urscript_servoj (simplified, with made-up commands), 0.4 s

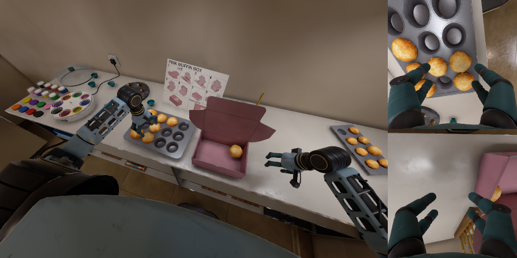R joints 3 52 -17 118 51 -80 -57, 429 -265 126, 24 17 -96, 0 99 17, 58, tips 18 -37 131, 19 37 131, -19 37 131, -19 -37 131. L joints 5 50 -6 107 48 -98 -1, 427 384 136, 7 4 -100, -95 31 -5, 79, tips 18 48 132, 19 -48 131, -19 -48 131, -19 47 131. Torso joints 884. Base. Head 18 55. Camera 121 23 693, 54 18 -82, 31 -95 0
right: servoj([0.0494, 0.9039, -0.3034, 2.0589, 0.8906, -1.3974, -0.9890])
right: rq_move(124)
right: set_thumb([0.018, -0.037, 0.131])
right: set_index([0.019, 0.037, 0.131])
right: set_middle([-0.019, 0.037, 0.131])
right: set_ring([-0.019, -0.037, 0.131])
left: servoj([0.0924, 0.8679, -0.1132, 1.8655, 0.8332, -1.7087, -0.0261])
left: rq_move(74)
left: set_thumb([0.018, 0.048, 0.132])
left: set_index([0.019, -0.048, 0.131])
left: set_middle([-0.019, -0.048, 0.131])
left: set_ring([-0.019, 0.047, 0.131])
set_torso([0.884])
set_base([0.000, 0.000, 0.0000])
set_head([0.3150, 0.9593])

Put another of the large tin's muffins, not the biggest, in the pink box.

right: rq_move(123)
left: servoj([0.0673, 0.9276, -0.0024, 1.6534, 0.8489, -1.6818, -0.0107])
left: rq_move(73)
